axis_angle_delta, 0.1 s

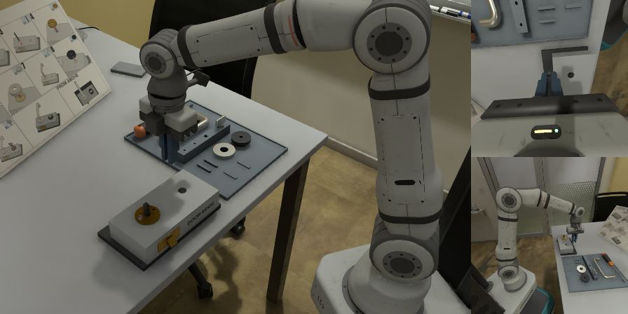R 429 -304 107, 0 -1 -100, -55 84 -1, 7. Base. Camera 567 418 691, -28 -73 -62, -95 32 5

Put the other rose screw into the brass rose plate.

position: 3.1 5.6 0.6; rotation: 0.94 -0.34 -0.02 0.4; gripper: 0.0
base: 0.0 0.0 0.0
